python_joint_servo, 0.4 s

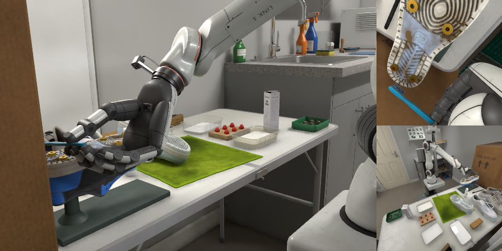R joints -32 -3 125 54 52 67, 424 463 899, 7 100 0, -4 0 -100, 0, tips 22 56 176, 28 77 178, 5 74 177, -17 72 172, -39 74 155. Torso joints 282. Base. Camera -112 767 1072, 66 -71 -24, -74 -67 -3
arm.servo_j([-0.563, -0.044, 2.188, 0.951, 0.915, 1.177])
arm.gripper.move(0.000)
arm.move_thumb(0.022, 0.056, 0.176)
arm.move_index(0.028, 0.077, 0.178)
arm.move_middle(0.005, 0.074, 0.177)
arm.move_ring(-0.017, 0.072, 0.172)
arm.move_little(-0.039, 0.074, 0.155)
torso.move(0.282)
base.move(0.000, 0.000, 0.000)

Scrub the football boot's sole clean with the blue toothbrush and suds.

arm.servo_j([-0.525, 0.046, 2.147, 0.952, 0.988, 1.147])
arm.move_thumb(0.013, 0.095, 0.156)
arm.move_index(0.028, 0.046, 0.162)
arm.move_middle(0.006, 0.065, 0.173)
arm.move_ring(-0.016, 0.066, 0.170)
arm.move_little(-0.039, 0.075, 0.155)
